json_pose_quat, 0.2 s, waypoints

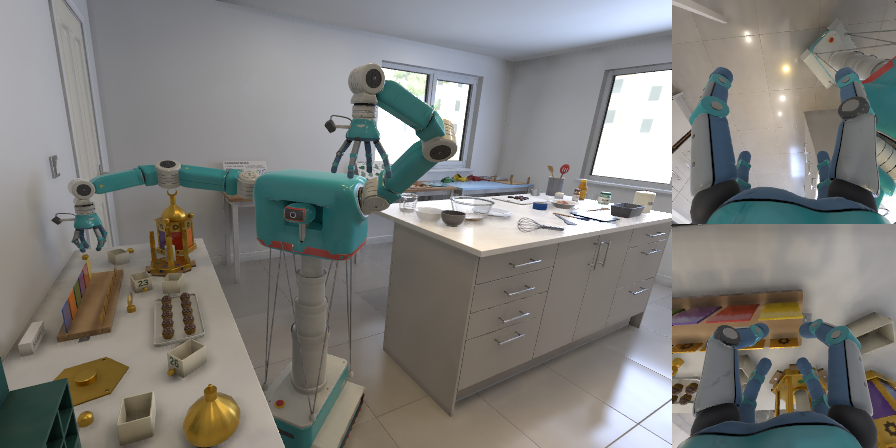R 462 -667 136, -2 1 -100, -100 -3 2, 48, tips 0 -31 124, 31 0 123, 0 31 124, -31 0 123. L 378 318 483, 0 0 -100, 0 -100 0, 126, tips 0 73 123, 73 0 123, 0 -73 123, -73 0 123. Base. Camera 1187 588 577, -89 -37 -27, -39 92 4
{"right": {"position": [0.462, -0.667, 0.136], "rotation": [0.003, 0.718, -0.696, -0.009], "gripper": 0.048, "thumb": [0.000, -0.031, 0.124], "index": [0.031, 0.000, 0.123], "middle": [0.000, 0.031, 0.124], "ring": [-0.031, 0.000, 0.123]}, "left": {"position": [0.378, 0.318, 0.483], "rotation": [0.000, -1.000, 0.000, 0.000], "gripper": 0.126, "thumb": [0.000, 0.073, 0.123], "index": [0.073, 0.000, 0.123], "middle": [0.000, -0.073, 0.123], "ring": [-0.073, 0.000, 0.123]}, "base": [0.000, 0.000, 0.000]}

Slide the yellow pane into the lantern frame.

{"right": {"position": [0.475, -0.677, 0.125], "rotation": [0.003, 0.736, -0.677, -0.006], "gripper": 0.049}}
